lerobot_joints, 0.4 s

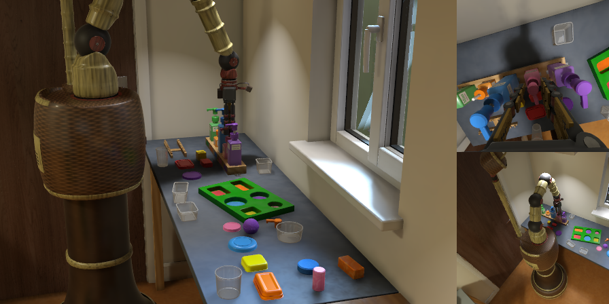R joints -7 26 42 86 0 26 -155, 568 65 936, 0 0 -100, -31 -95 1, 38. Torso joints 394. Camera -248 -2188 1633, 32 89 -32, 94 -34 0
{"j1.pos": -6.9, "j2.pos": 25.8, "j3.pos": 42.5, "j4.pos": 86.1, "j5.pos": -0.5, "j6.pos": 25.6, "j7.pos": -154.8, "grip.pos": 29, "t1.pos": 394.0}

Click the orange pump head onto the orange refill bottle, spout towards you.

{"j1.pos": -6.9, "j2.pos": 24.7, "j3.pos": 42.2, "j4.pos": 86.7, "j5.pos": -0.6, "j6.pos": 26.3, "j7.pos": -154.7, "grip.pos": 31, "t1.pos": 394.0}
